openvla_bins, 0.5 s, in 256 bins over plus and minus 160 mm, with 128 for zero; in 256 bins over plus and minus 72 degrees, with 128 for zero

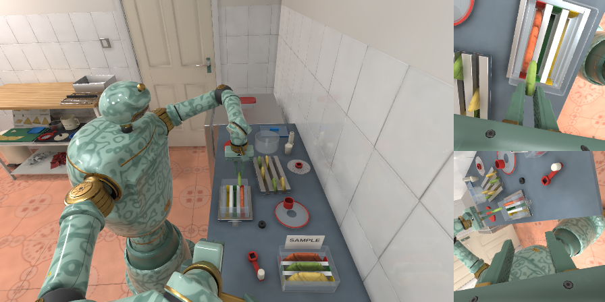R -22 234 498, 14 15 98, -11 98 -13, 46. L 53 87 965, 4 81 59, -100 3 3, 14. Base. Camera 790, -4 -80 -59

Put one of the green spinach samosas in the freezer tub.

128 128 128 128 128 128 107 115 134 123 129 129 128 25 128 128 128
